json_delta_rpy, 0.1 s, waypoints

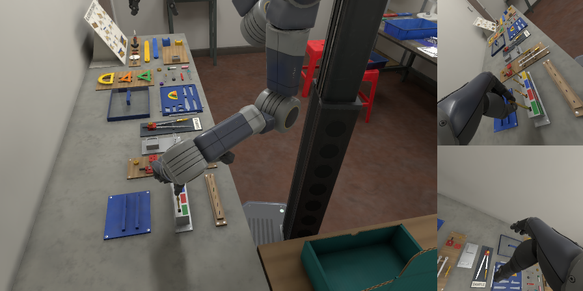R 427 -43 469, 0 0 -100, 100 0 0, 96, tips 15 -12 123, 21 106 124, 4 106 125, -13 107 122, -28 104 102. L 330 315 132, 11 -4 -99, -41 91 -9, 0, tips 15 -36 125, 17 -51 125, 7 -44 70, -10 -40 63, -22 -39 57. Base. Camera 187 850 700, 5 -78 -62, -100 -7 0

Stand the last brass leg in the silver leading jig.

{"right": {"position": {"x": -0.1, "y": 0.3, "z": 0.0}, "rotation": {"roll": 0.1, "pitch": -0.1, "yaw": 0.0}}, "left": {"position": {"x": 0.2, "y": 0.1, "z": -4.8}, "rotation": {"roll": -0.2, "pitch": -0.4, "yaw": -0.2}, "thumb": {"thumb_x": 0.5, "thumb_y": -5.1, "thumb_z": -1.3}, "index": {"index_x": 0.3, "index_y": 2.6, "index_z": -0.4}, "middle": {"middle_x": 0.0, "middle_y": 0.1, "middle_z": 1.2}, "ring": {"ring_x": -0.4, "ring_y": -0.2, "ring_z": 1.3}, "little": {"little_x": 0.3, "little_y": 0.0, "little_z": -0.1}}, "base": {"forward": 0.6, "left": 0.0, "turn_left": 0.0}}
